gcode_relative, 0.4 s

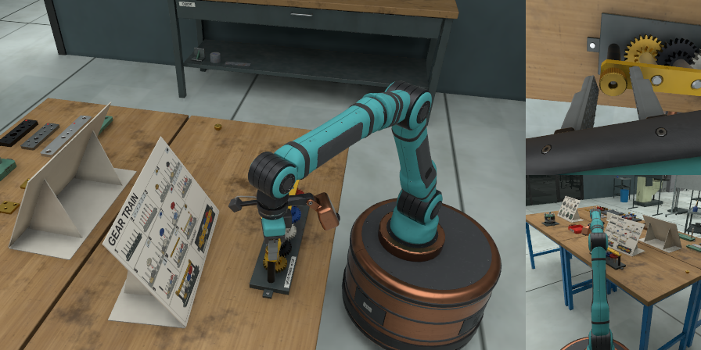R 551 668 982, 0 0 -100, 26 -97 0, 36. Base. Camera 450 1477 1818, 12 -79 -60, -99 -15 0

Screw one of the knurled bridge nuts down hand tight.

G91 G1 X0.0 Y-0.2 Z-0.9 A0.2 B-0.4 C12.2 S35.8
